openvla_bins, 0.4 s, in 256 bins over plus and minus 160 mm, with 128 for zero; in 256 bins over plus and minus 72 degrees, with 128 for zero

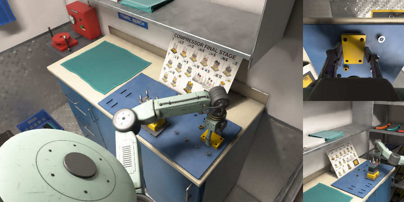R 276 163 1049, 9 71 70, -69 55 -47, 58. Base. Camera 912, -9 -71 -70

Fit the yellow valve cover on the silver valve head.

112 104 107 128 129 129 102 128 128 128
